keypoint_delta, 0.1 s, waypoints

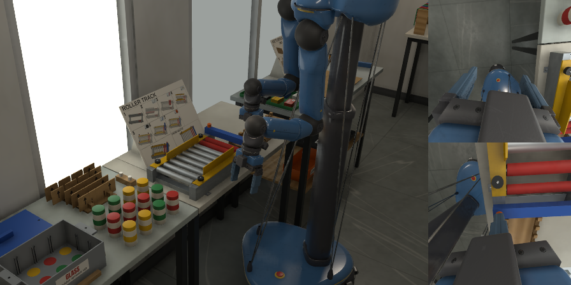R 174 960 1895, 0 100 0, -88 0 47, 0. L 122 935 1452, -14 98 -11, -63 -1 77, 94. Base. Camera 1081, 1 47 88, 100 -2 0

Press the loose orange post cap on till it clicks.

R499499502502500500502501500 L498500500500501500499501499 B500500500
